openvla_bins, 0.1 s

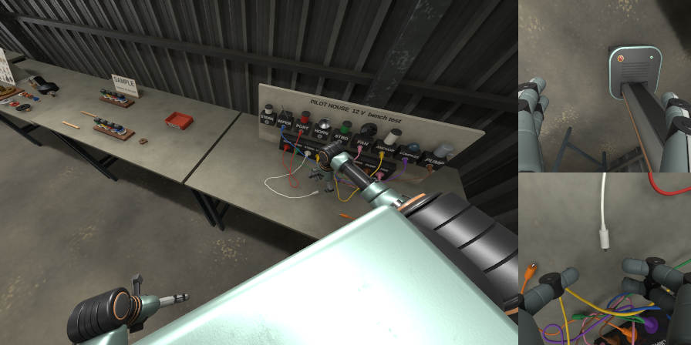R 302 55 840, 14 55 82, -33 -76 57, 44, tips 0 -37 136, 12 25 131, -12 25 131. L -302 413 524, 1 59 80, 93 -29 20, 126, tips 0 75 145, 12 -74 147, -12 -74 147. Base. Head -26 53. Camera 799, 0 -60 -80

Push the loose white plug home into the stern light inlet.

127 128 128 127 127 128 66 128 129 127 128 126 128 128 126 128 128 128 128 128 128 128 255 128 128 128 128 128 128 128 128 128 128 128 128 128 128
